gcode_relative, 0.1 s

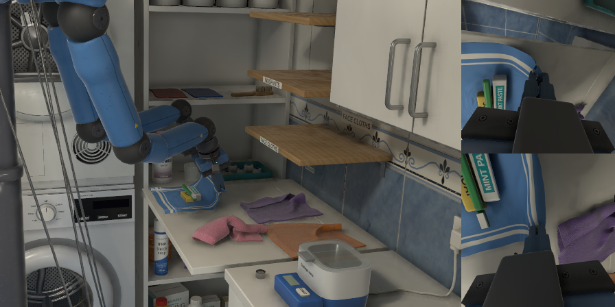R 544 121 69, 35 23 -91, 93 -2 36, 2. L 549 318 74, 36 -1 -93, 93 -2 36, 7. Base. Camera -122 -1687 677, 35 90 -25, 94 -35 3

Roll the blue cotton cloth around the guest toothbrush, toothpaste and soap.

T1 G91 G1 X-4.6 Y-0.1 Z1.8 A-0.1 B-1.1 C0.0 S0.0
T2 G91 G1 X-5.0 Y0.1 Z1.8 A-0.2 B-1.1 C0.0 S4.1
